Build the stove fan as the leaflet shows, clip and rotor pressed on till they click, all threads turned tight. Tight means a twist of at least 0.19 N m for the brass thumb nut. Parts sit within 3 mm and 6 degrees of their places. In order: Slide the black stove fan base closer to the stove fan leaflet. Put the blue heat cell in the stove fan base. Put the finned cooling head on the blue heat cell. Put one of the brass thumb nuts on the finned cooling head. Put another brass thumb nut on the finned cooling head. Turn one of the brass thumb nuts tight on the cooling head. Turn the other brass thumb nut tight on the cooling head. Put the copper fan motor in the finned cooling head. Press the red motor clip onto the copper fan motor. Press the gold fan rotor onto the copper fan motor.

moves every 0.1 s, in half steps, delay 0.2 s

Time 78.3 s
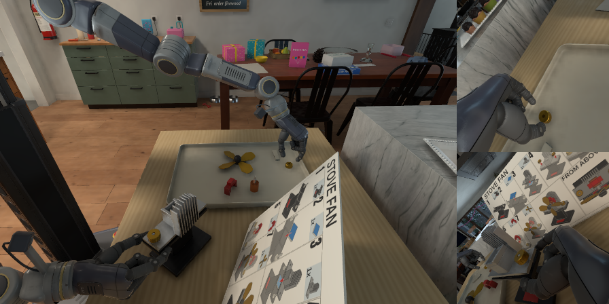C534 R463603322557517580581500442029t513518624i513578625m506545563r490543556l478541551e342577322 L553612410501600499415501553021t515478625i515428626m507457574r490459566l478461560e458537436

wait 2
L496496500502492501500
L494494500502486501500
L494494500502484501500
L496496500500486500500
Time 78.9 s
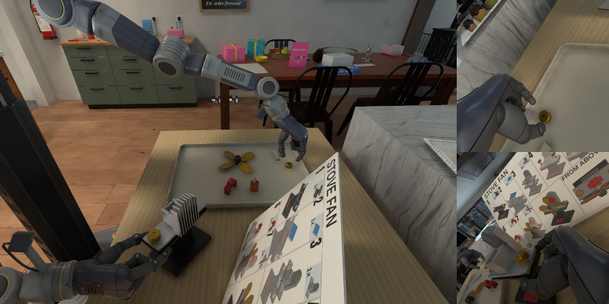C534 R463603322557517580581501442029t513518624i513578625m506545563r490543556l478541551e342577322 L553612410500600500413500549021t515478625i515428626m507457574r490459566l478461560e458538436

hold
L494496500500498500500
hold
hold
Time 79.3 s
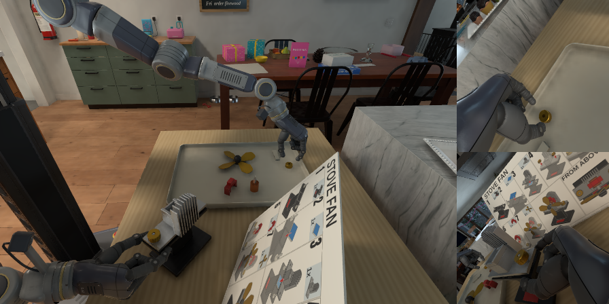C534 R463603322557517580581501442029t513518624i513578625m506545563r490543556l478541551e342577322 L552612410500600500409500542021t515478625i515428626m507457574r490459566l478461560e456541439

L496498498
hold
L496502498
L498514499
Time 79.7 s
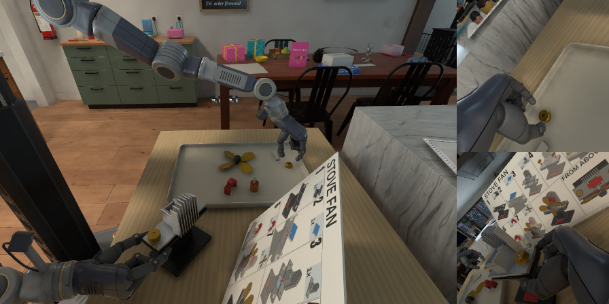C534 R463603322557517580581501442029t513518624i513578625m506545563r490543556l478541551e342577322 L552612410500600500409500542021t515478625i515428626m507457574r490459566l478461560e456541439

L498522499
L494518500
hold
hold
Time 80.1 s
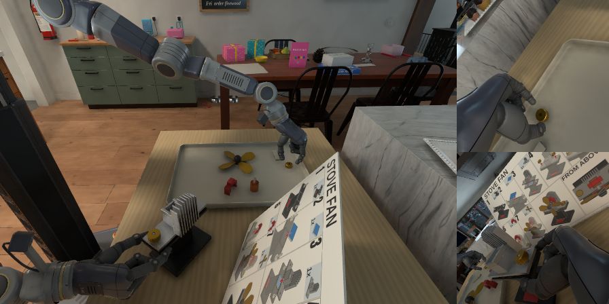C534 R463603322557517580581501442029t513518624i513578625m506545563r490543556l478541551e342577322 L553616410500600500409500542021t515478625i515428626m507457574r490459566l478461560e457539434

hold
hold
L490490494498498495500t500494500i499505500
L480484481497498490500t500493500i499506500e466554557
L468480472495498487500i500506500e460552557
